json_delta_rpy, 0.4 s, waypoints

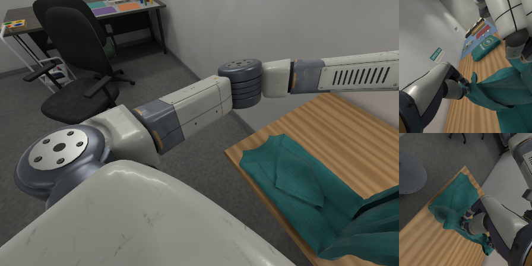R 349 -237 288, 13 -39 -91, 30 89 -34, 0, tips 13 36 124, 17 50 125, 7 45 63, -10 42 56, -22 42 51. L 499 -287 288, 6 -35 -94, 13 93 -34, 0, tips 14 -40 125, 16 -56 127, 6 -45 63, -10 -43 56, -22 -42 51. Base. Head 39 54. Camera 107 46 561, 46 37 -81, 63 -78 0

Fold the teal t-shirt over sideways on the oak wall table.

{"right": {"position": {"x": 7.4, "y": 22.2, "z": -4.2}, "rotation": {"roll": 0.0, "pitch": 0.1, "yaw": 0.3}, "thumb": {"thumb_x": 7.1, "thumb_y": 39.7, "thumb_z": -21.4}, "index": {"index_x": 8.2, "index_y": -37.7, "index_z": -25.2}, "middle": {"middle_x": 0.0, "middle_y": 0.0, "middle_z": -0.1}, "ring": {"ring_x": -0.2, "ring_y": 0.2, "ring_z": -0.3}, "little": {"little_x": 0.5, "little_y": -0.2, "little_z": 0.4}}, "left": {"position": {"x": 7.4, "y": 22.3, "z": -4.2}, "rotation": {"roll": 0.0, "pitch": 0.0, "yaw": 0.3}, "thumb": {"thumb_x": 5.9, "thumb_y": -40.0, "thumb_z": -23.4}, "index": {"index_x": 8.9, "index_y": 42.8, "index_z": -26.3}, "middle": {"middle_x": 0.0, "middle_y": 0.0, "middle_z": -0.1}, "ring": {"ring_x": -0.1, "ring_y": -0.3, "ring_z": -0.2}, "little": {"little_x": 0.4, "little_y": 0.0, "little_z": 0.0}}, "base": {"forward": 0.0, "left": 0.2, "turn_left": 0.0}}
